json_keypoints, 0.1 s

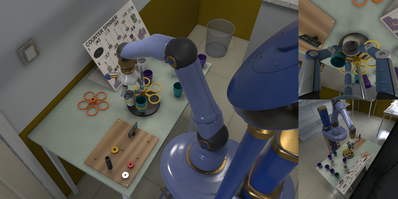R 491 -103 142, 1 0 -100, 11 -99 0, 53, tips 0 -33 146, 30 17 146, -30 17 146. Base. Camera -27 550 1156, 33 -51 -79, -86 -51 -2
{"arm": {"points": [489.6, -102.5, 262.2, 486.8, -66.7, 142.0, 494.8, -138.9, 142.3], "thumb": [0.0, -33.2, 146.5], "index": [30.4, 17.4, 146.4], "middle": [-30.1, 17.3, 146.4]}, "base": [0.0, 0.0, 0.000]}

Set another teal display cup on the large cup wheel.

{"arm": {"points": [449.8, -98.4, 272.2, 440.4, -54.5, 152.2, 460.9, -142.3, 152.3], "thumb": [0.0, -43.0, 146.5], "index": [38.1, 22.2, 146.4], "middle": [-37.7, 22.1, 146.3]}, "base": [0.0, 0.2, 0.000]}
